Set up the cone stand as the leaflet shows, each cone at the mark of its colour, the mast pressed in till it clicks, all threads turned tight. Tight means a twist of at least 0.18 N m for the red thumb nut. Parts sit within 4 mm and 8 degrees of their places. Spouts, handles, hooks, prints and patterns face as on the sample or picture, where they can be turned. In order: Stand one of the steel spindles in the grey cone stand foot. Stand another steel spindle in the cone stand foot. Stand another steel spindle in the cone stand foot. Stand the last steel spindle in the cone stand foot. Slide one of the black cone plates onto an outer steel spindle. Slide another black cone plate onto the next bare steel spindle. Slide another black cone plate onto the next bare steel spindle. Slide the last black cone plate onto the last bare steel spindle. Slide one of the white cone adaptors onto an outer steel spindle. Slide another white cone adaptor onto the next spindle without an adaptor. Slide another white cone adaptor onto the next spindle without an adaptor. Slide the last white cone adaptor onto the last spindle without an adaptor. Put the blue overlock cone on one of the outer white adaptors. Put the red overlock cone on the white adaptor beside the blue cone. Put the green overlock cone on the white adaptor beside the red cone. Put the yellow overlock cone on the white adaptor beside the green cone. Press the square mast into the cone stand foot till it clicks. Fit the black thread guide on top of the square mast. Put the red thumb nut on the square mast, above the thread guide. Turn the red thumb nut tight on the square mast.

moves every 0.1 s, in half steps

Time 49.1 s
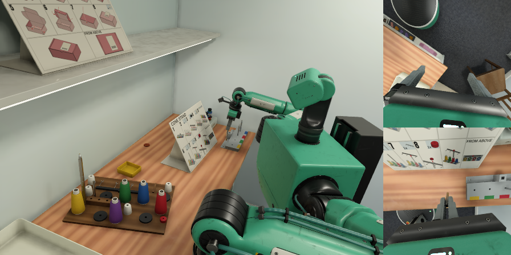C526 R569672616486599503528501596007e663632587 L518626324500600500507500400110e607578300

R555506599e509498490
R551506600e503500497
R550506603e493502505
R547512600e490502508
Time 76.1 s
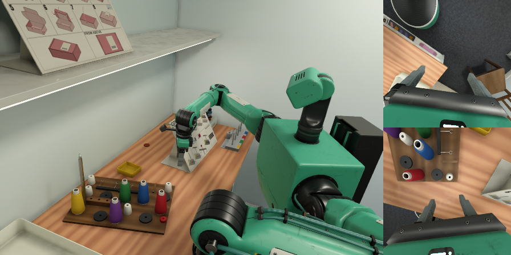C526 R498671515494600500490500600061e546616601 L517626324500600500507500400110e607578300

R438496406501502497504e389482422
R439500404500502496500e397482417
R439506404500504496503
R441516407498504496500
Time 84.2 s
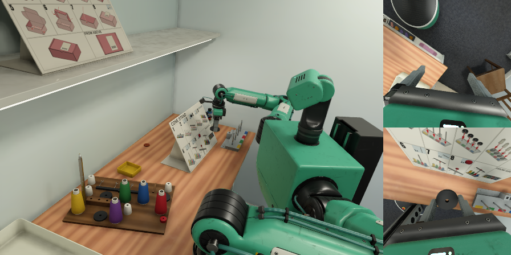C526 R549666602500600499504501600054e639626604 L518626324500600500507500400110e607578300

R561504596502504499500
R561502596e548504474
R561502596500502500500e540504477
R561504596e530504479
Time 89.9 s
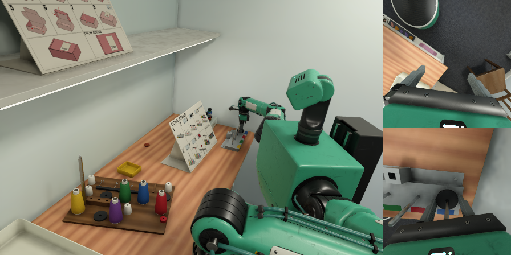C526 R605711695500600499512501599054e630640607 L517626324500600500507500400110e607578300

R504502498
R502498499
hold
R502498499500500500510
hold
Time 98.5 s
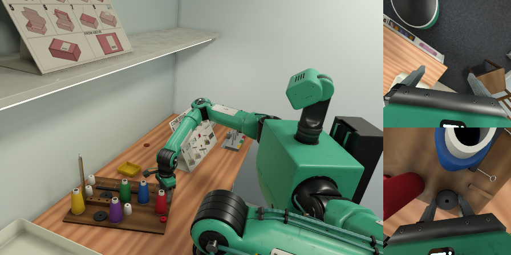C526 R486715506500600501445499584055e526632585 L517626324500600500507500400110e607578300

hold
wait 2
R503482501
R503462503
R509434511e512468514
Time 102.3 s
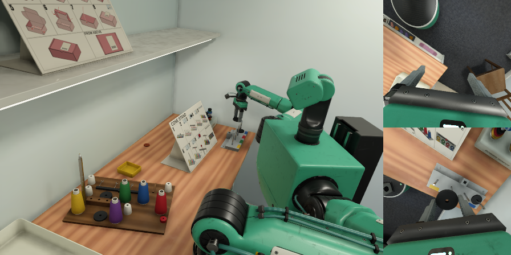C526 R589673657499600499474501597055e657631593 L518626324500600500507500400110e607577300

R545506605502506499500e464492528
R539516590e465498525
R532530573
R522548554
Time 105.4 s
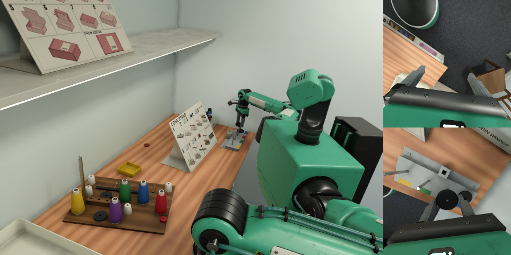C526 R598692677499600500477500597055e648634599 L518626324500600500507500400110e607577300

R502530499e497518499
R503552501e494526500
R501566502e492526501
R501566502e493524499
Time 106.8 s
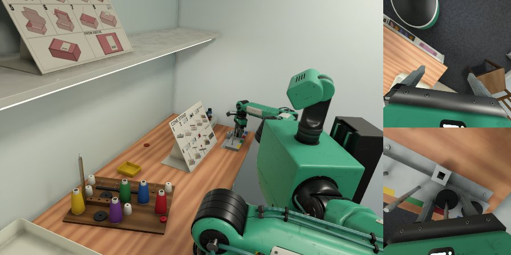C526 R598712677499600499477501597065e645643599 L518626324500600500507500400110e607577300

hold
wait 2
R502482499
R502462499
R501434497
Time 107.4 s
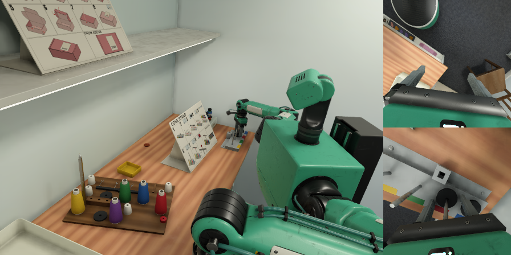C526 R598710677499600499477501597065e646641599 L518626324500600500507500400110e607577300

R501410497e512470497
R500394496e512468497
R497390488e512466497
R483406459500502500500
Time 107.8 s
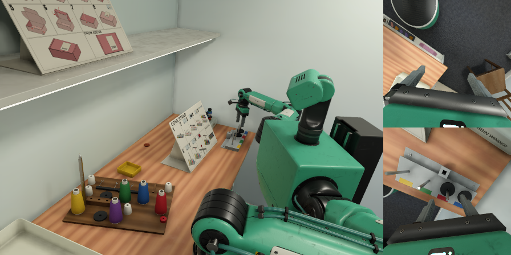C526 R598688676499600499476501597065e648634599 L518626324500600500507500400110e607578300

R470426430500500500500
R459448409500494500500e534494478
R456464397500488500500
R453480394500486500500
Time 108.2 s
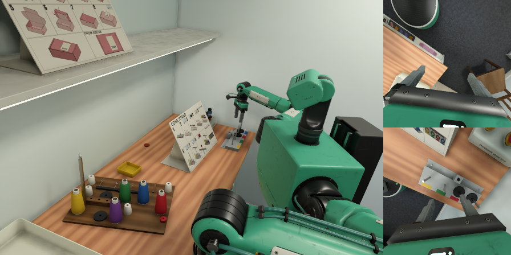C526 R590676659499600500473500596065e655631594 L518626324500600500507500400110e607577300

R452488392498486501500e523502482
R452492392498486501500e519512484
R452494392498484501500e514512488
R452498392498484501500e508506493
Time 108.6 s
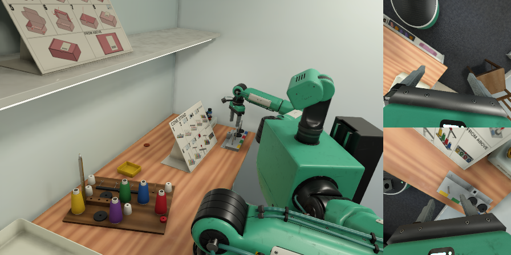C526 R580674637499600500463500593065e660632591 L518626324500600500507500400110e607577300

R450498393498486501500e498504501 Le499506498
R445498395498486501500e489504509
R443500398498486501500e481502516
R438498400498484501500e471496525
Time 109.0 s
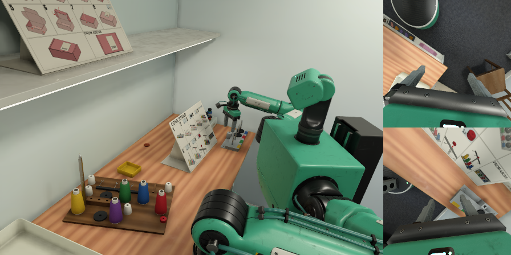C526 R569673616499600500453499588065e658632592 L518626324500600500507500400110e607578300

R437498403498484501500e459498532
R431496405498486501500e440500539
R431498409498486501503e433498542
R425498412498486501500e420490548
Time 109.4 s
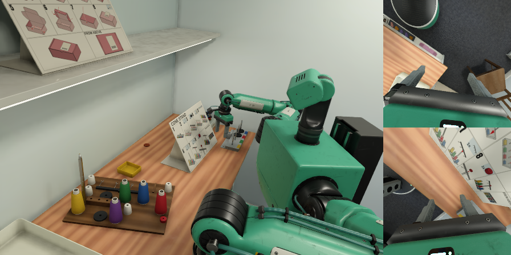C526 R554673596500600500444500583066e646632600 L518626324500600500507500400110e607578300

R424498414498486501500e403488548
R421496418498486501500e396488547
R418496421498484501500e385486542
R415496424498484501500e372482535
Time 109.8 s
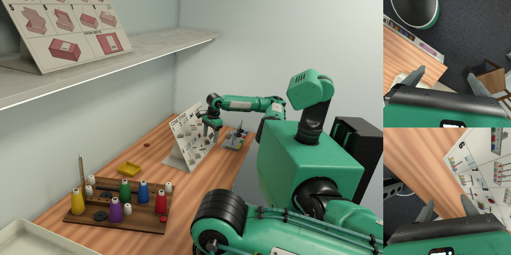C526 R537673578500600500435500576068e624629610 L517626324500600500507500400110e607578300

R412496428500486500500e367484528
R409496431500486500500
R407496436499486503500
R408498438499486503500
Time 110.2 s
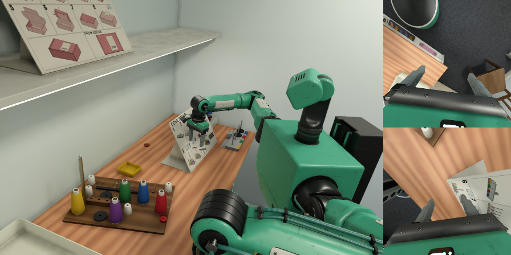C526 R520672565500600500429500570068e596625614 L517626324500600500507500400110e607578300

R406496439501484502500
R404494440500484500500
R404496439500486500500
R404496440499486503500
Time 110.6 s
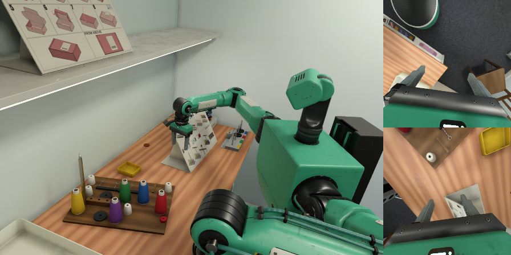C526 R497672551501600500421501561068e568621610 L517626324500600500507500400110e607578300

R405496441499486503500
R405496441501486502500
R402496440501486502500e393488444
R404494439501486502500e403488442
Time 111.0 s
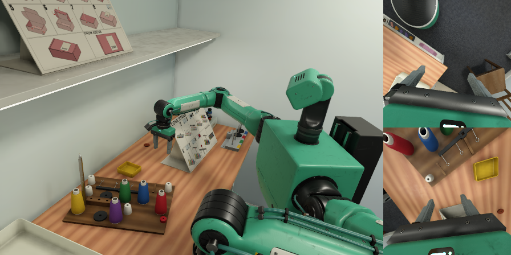C526 R476671538500600500415500552068e545619600 L517626324500600500507500400110e607578300

R405494441501486502500e407490436
R406496443500484500500e411492430
R403498442500484500503
R402500440501486502500
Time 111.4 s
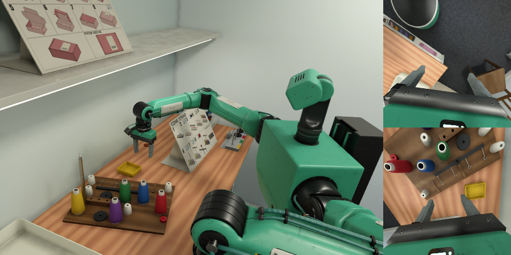C526 R458670527501600500410501544069e526618585 L517626324500600500507500400110e607578300

R405506441501486502500
R406518443499486503500
R409528446499486503500
R421540454501488502500
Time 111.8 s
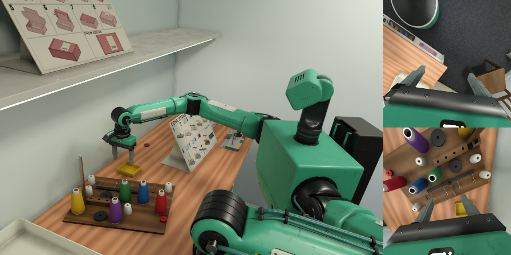C526 R435674512501600500406501533071e511619567 L517626324500600500507500400110e608578300

R435550462501490502500
R449558471
R459562478
R469568487
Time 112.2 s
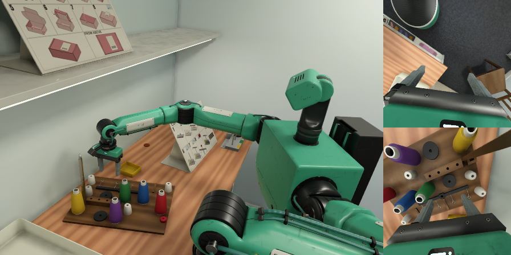C526 R423686505501600500404501529071e503625552 L517626324500600500507500400110e608578300

R479570491
R487574494
R492572497
R497560499
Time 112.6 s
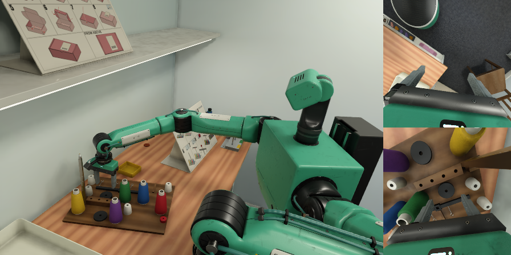C526 R419702503500600500404500529071e501633546 L517626324500600500507500400110e608578300

R500542500
R502518504
R503506503
hold
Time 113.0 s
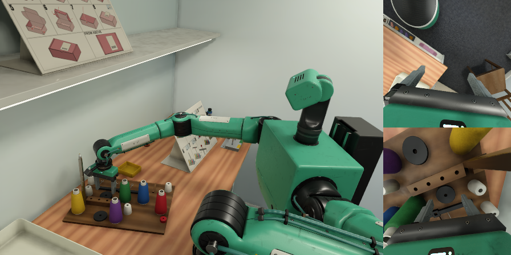C526 R419708503500600500404500529071e501636544 L517626324500600500507500400110e608578300

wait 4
R503498503
hold
hold
hold
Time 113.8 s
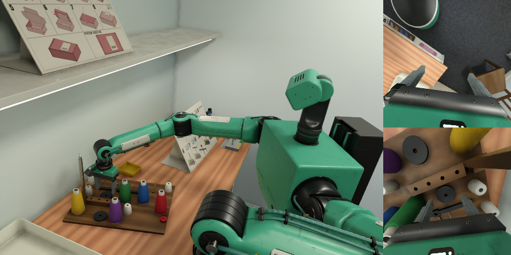C526 R419708503500600500404500529071e501636545 L517626324500600500507500400110e608578300

R502506499
R503514497
R505522496
R506524498
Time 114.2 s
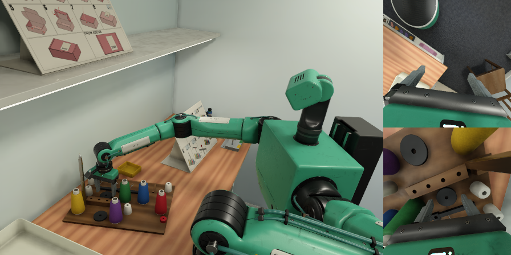C526 R419711502500600500404500529071e501638544 L517626324500600500507500400110e608578300

R504522498500498500500
R502516499
R503508501
hold
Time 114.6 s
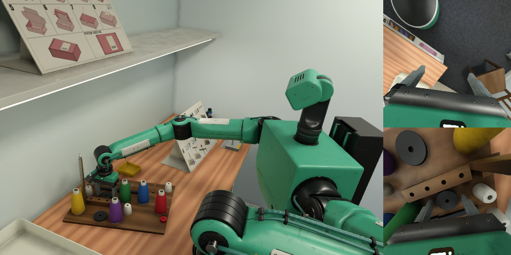C526 R420714502500600500404500528071e501640543 L517626324500600500507500400110e608578300

hold
R501498502500500500460
R501498502500500500460
R503498501500500500460
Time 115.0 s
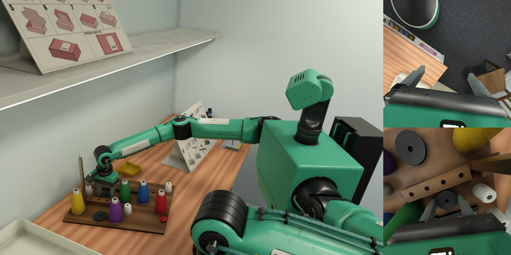C526 R420714502500600500404500528054e501640543 L517626324500600500507500400110e608578300

R503498501500500500490
R503498501500500500490
R503498501500500500490
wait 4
R501482502
R501462502
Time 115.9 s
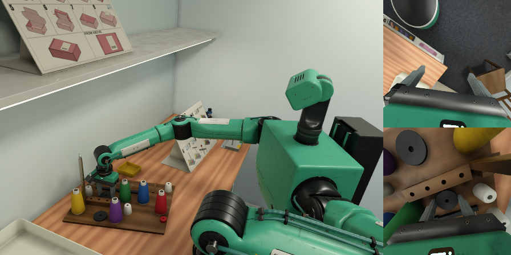C526 R420713502500600501404500528054e501639543 L517626324500600500507500400110e608578300

R506432504
R514412507
R524398516e513444542
R538398524
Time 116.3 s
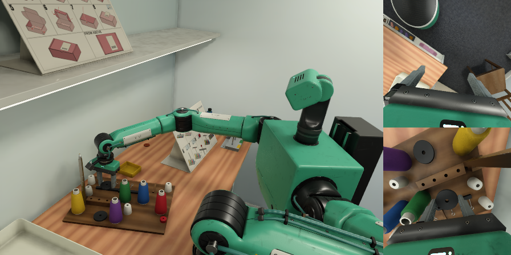C526 R422697503500600501404500528054e502630549 L517626324500600500507500400110e608578300

R554406537
R567420542
R579436552
R588452557
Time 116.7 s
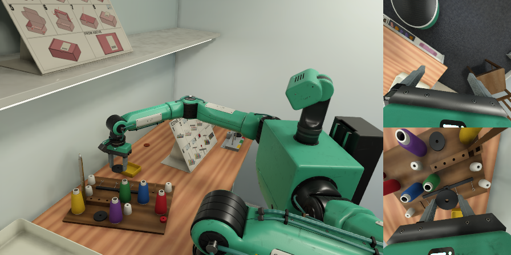C526 R435680511500600501404499528054e510621566 L517626324500600500507500400110e608578300

R594466561498502501500
R598478560
R598488562
R598494562
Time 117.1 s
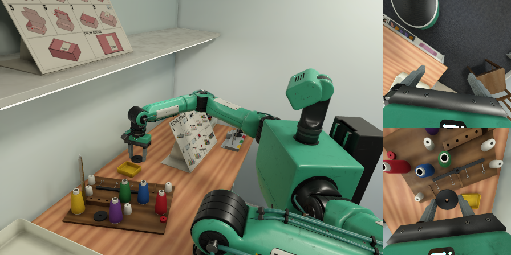C526 R454674524499600500404499529054e526620585 L518626324500600500507500400110e608578300

R599496563e582496570
R599498563
R600498561
R601498563
